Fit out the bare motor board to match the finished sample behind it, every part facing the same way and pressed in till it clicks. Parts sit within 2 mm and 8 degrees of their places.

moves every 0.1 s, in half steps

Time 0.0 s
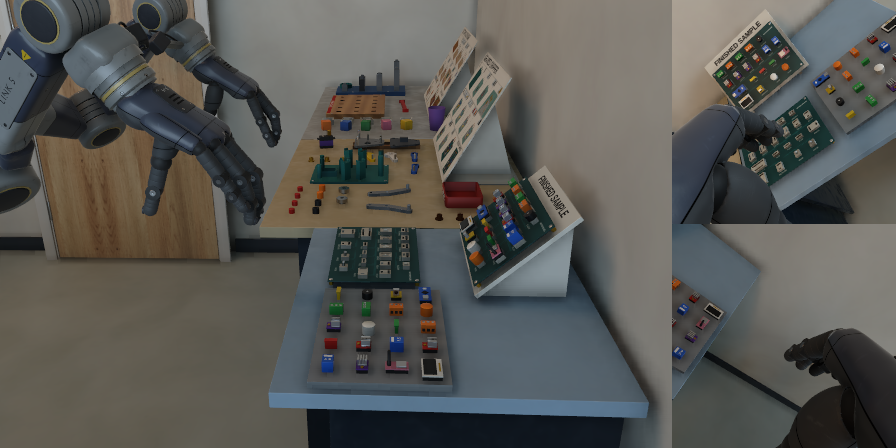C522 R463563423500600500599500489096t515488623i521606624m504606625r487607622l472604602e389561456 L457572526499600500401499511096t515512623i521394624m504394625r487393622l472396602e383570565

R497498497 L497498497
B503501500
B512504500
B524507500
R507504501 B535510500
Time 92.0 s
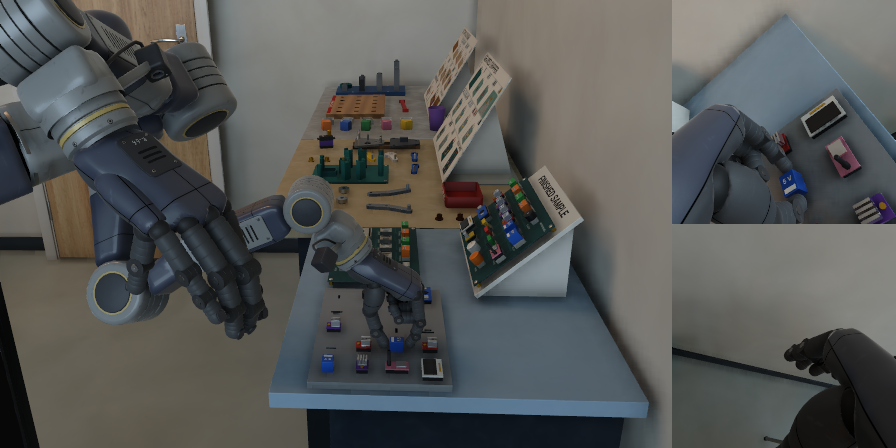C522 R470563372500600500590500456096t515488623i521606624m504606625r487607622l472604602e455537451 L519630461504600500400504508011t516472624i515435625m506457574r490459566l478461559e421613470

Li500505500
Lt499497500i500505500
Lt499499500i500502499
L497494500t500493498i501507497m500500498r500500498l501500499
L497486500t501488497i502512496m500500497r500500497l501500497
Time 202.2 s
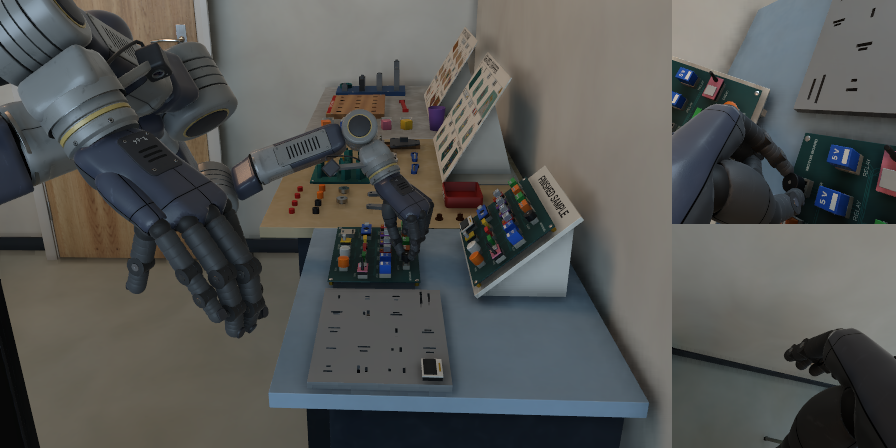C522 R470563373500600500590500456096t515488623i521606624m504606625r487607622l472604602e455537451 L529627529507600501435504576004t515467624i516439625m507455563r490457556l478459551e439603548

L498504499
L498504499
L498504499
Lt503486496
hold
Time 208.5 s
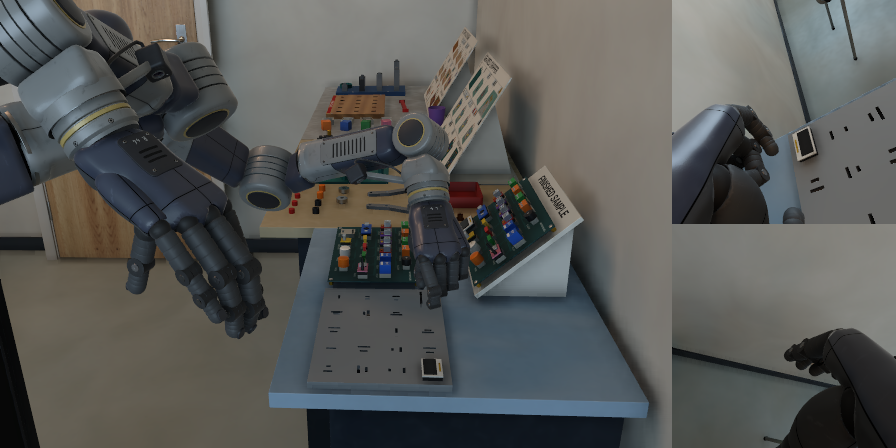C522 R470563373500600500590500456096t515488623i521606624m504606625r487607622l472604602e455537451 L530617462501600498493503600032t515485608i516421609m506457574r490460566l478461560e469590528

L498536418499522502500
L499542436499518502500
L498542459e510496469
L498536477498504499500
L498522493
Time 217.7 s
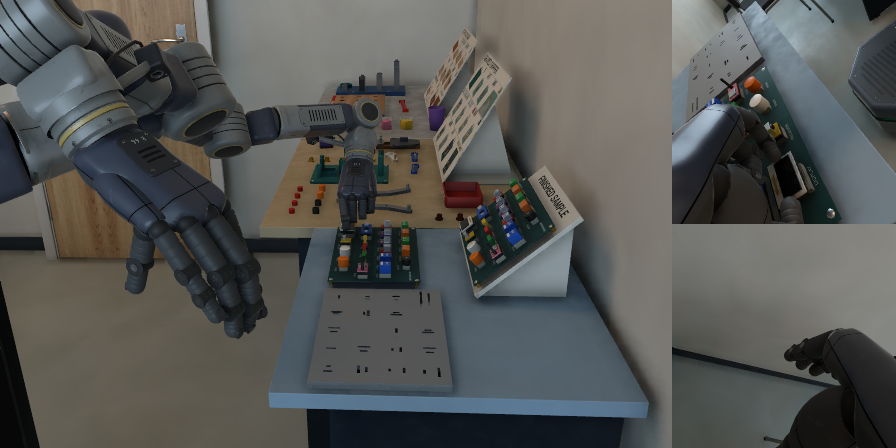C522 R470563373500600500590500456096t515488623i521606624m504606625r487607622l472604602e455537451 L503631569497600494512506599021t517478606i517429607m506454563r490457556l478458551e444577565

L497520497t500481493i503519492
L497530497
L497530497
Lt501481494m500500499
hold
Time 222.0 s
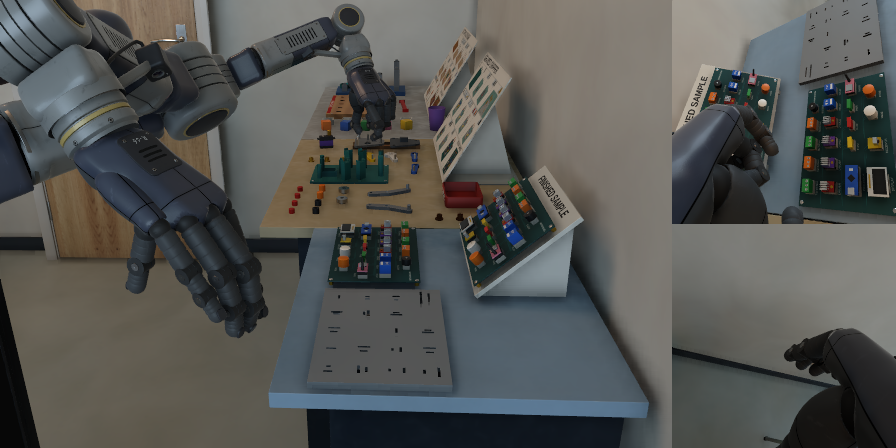C522 R470563373500600500590500456096t515488623i521606624m504606625r487607622l472604602e455537451 L513587577500600500457500590031t516485607i516421608m506457574r490460566l478460559e438557574

hold
hold
hold
hold
hold
L498498499
done
